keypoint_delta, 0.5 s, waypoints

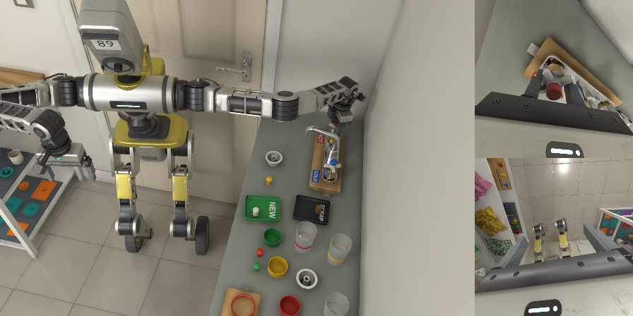R -458 932 743, 0 100 0, -100 0 3, 110. L 397 1113 1131, 0 100 0, 22 0 -98, 41. Camera 1190, 1 75 66, 100 -2 0

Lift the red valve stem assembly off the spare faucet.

R500500500500499500500499500 L499500501491500538509500460
